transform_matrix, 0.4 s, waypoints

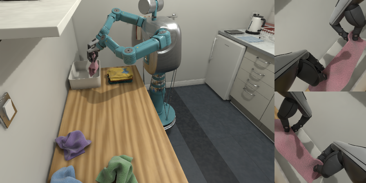R 607 -92 197, 15 3 -99, 97 21 15, 1, tips 15 32 124, 22 48 125, 4 48 126. L 609 59 197, 15 -3 -99, -97 20 -15, 1, tips 15 -32 124, 22 -48 125, 4 -49 126. Base. Camera 538 1404 772, -18 -81 -56, -98 22 0
right matrix: -0.212 0.966 0.147 0.607 0.977 0.210 0.028 -0.092 -0.004 0.150 -0.989 0.197; gripper: 0.001; thumb: 0.015 0.032 0.124; index: 0.022 0.048 0.125; middle: 0.004 0.048 0.126
left matrix: -0.206 -0.968 0.145 0.609 -0.978 0.204 -0.028 0.059 -0.003 -0.148 -0.989 0.197; gripper: 0.001; thumb: 0.015 -0.032 0.124; index: 0.022 -0.048 0.125; middle: 0.004 -0.049 0.126
base: 0.000 0.000 0.000

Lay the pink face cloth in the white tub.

right matrix: -0.212 0.977 -0.039 0.604 0.977 0.211 -0.008 -0.093 0.000 -0.040 -0.999 0.099; gripper: 0.000; thumb: 0.021 0.072 0.104; index: 0.017 0.021 0.109; middle: 0.005 0.033 0.116
left matrix: -0.206 -0.978 -0.036 0.608 -0.978 0.206 0.009 0.058 -0.002 0.037 -0.999 0.099; gripper: 0.000; thumb: 0.020 -0.072 0.104; index: 0.017 -0.022 0.109; middle: 0.005 -0.033 0.117
